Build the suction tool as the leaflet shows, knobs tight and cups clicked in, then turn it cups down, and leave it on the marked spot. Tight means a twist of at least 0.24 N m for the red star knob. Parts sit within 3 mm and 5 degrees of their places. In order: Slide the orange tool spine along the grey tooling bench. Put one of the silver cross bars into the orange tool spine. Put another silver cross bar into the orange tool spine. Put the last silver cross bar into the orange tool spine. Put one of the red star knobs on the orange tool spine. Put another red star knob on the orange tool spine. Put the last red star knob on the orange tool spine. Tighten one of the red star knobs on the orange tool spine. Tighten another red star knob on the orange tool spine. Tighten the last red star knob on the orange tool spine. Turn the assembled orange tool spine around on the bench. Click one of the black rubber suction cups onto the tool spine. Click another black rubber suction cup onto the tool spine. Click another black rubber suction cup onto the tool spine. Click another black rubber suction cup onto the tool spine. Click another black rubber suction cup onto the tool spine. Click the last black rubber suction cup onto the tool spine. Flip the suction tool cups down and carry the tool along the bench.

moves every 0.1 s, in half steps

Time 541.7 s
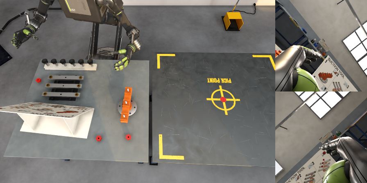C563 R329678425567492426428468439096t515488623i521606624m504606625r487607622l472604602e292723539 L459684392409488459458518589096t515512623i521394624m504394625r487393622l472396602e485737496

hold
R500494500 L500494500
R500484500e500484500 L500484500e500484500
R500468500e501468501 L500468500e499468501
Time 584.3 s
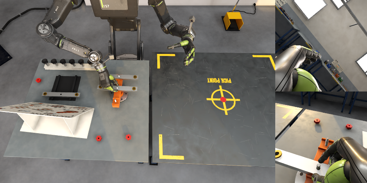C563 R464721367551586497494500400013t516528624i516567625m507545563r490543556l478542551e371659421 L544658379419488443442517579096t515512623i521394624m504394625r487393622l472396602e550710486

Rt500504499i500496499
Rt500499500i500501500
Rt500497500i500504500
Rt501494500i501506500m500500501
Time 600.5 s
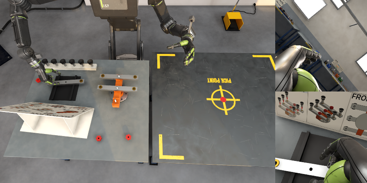C563 R367721384552583522491531405029t515517625i515577626m506544574r490541566l479539559e331640464 L544657379419488443442518579096t515512623i521394624m504394625r487393622l472396602e550709486

R489486537465506504500
R489486537466508506500
R490488535467508504500
R493492524476504502500
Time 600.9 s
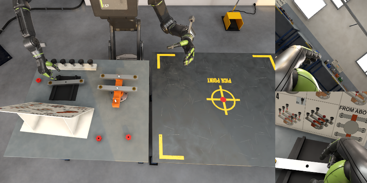C563 R364719391549587496485504401029t515517625i515577626m506544574r490541566l479539559e327640482 L544658379419488443442518579096t515512623i521394624m504394625r487393622l472396602e550710486

R499496510
hold
R501498499500500500500
R501498499
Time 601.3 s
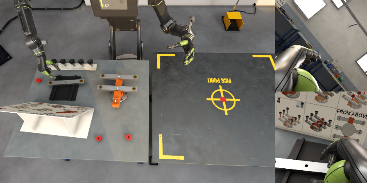C563 R364718392549587492485500401029t515517625i515577626m506544574r490541566l479539559e327640485 L544658379419488443442518579096t515512623i521394624m504394625r487393622l472396602e550710486

hold
hold
R510512499
R523534494500498500500
R532550493500496500500
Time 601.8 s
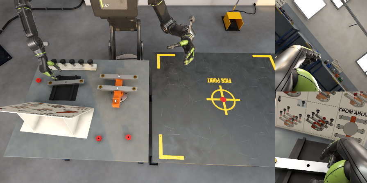C563 R366722391550587492485500401029t515517625i515577626m506544574r490541566l479539559e327641481 L544657379419488443442518579096t515512623i521394624m504394625r487393622l472396602e550710486

R537558491501494501500
R532552493
R521540496e508516469
R513524499e506516486
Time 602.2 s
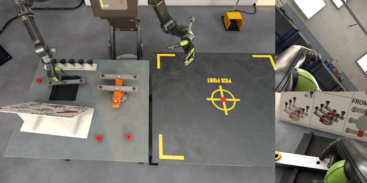C563 R373732389550586493488499401028t515517625i516575625m506544574r490541566l479539560e329644472 L544658379419488443442518579096t515512623i521394624m504394625r487393622l472396602e550710486

Ri499502500e504510493
R504520507504500501500i499503501
Ri498502501
Ri498503501
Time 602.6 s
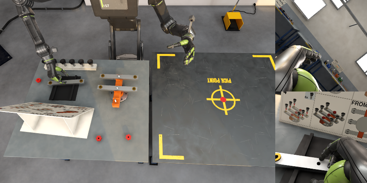C563 R373732389550586491488497401028t515517625i516575625m506544574r490541566l479539560e329645472 L544657379419488443442518579096t515512623i521394624m504394625r487393622l472396602e550710486

hold
R499508510i498505501
R490492510i498506501
R477472509
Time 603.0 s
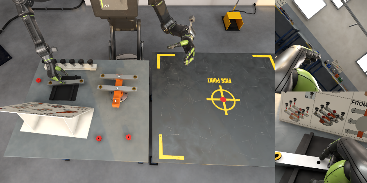C563 R372731390549587493488498401030t515517625i515579626m506544574r490541566l479539560e329644474 L544658379419488443442518579096t515512623i521394624m504394625r487393622l472396602e550710486

R472448511504498499500i499501500
R469440517i501498500
R472446517500498500500
R480460511
